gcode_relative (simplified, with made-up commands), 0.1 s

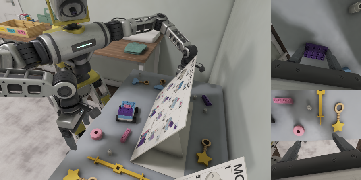R 358 -210 112, 0 0 -100, 57 -82 0, 98. L 394 438 12, 0 0 -100, -7 -100 0, 63. Base. Camera 744 -332 574, -55 57 -61, 72 70 0

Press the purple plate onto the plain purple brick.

T2 G91 G1 X-1.0 Y-2.7 Z4.9 A0.0 B0.0 C-0.2 S52.7
